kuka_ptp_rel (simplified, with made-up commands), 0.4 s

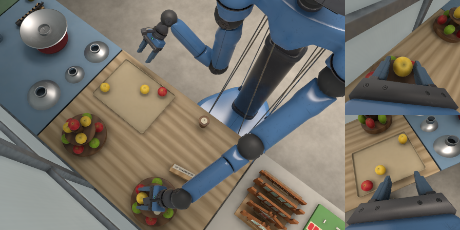R joints 81 -8 136 39 -104 132, 264 -512 127, 65 -18 -74, -26 -97 1, 61. L joints -16 54 37 33 -57 130, 780 -89 115, 41 -59 -69, -82 -57 0, 61. Torso joints 646. Base. Camera 760 61 1373, -26 -21 -94, -62 78 0

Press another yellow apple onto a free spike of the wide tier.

R: PTP_REL {A1 -6.07, A2 -0.55, A3 -3.49, A4 1.87, A5 0.52, A6 -5.39}
L: PTP_REL {A1 -0.18, A2 -4.70, A3 18.47, A4 -4.19, A5 -12.03, A6 8.38}
